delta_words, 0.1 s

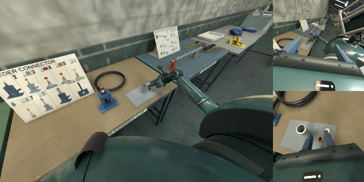R 109 473 523, -62 69 36, 51 0 86, 38. L -285 39 -39, 68 7 73, 73 -9 -67, 110. Base. Head -21 47. Camera 537, 0 73 69, 100 0 0

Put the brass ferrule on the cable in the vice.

R right 1 down 12 cw 1 L right 0 E500500
